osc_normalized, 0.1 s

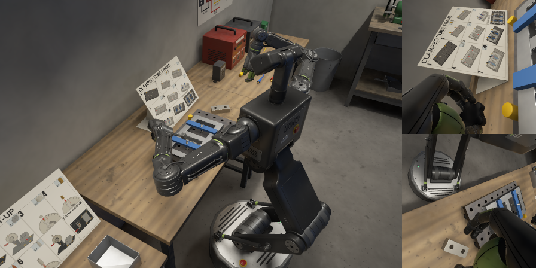R 371 -300 1074, 43 -11 -89, -58 73 -37, 50, tips 15 14 124, 24 79 126, 7 79 126, -10 40 66, -21 39 59. L 462 296 946, 46 9 -88, -69 66 -30, 29, tips 16 -23 124, 24 -70 125, 5 -64 125, -10 -43 56, -22 -42 51. Base. Camera -452 923 1892, 53 -54 -65, -72 -70 1

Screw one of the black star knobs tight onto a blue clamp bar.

[0.000, 0.000, 0.000, 0.000, 0.000, 0.000, -0.05, 0.000, 0.000, 0.000, 0.000, 0.000, 0.000, 0.000, 0.000, 0.000, 0.000, 0.000, 0.000, 0.000, 0.000, 0.000, 0.000, 0.000, 0.000, 0.000, 0.000, 0.000, 0.70, 0.000, 0.000, 0.000, 0.000, 0.000, 0.000, 0.000, 0.000, 0.000, 0.000, 0.000, 0.000, 0.000, 0.000, 0.000, 0.061, -0.080, 0.084]
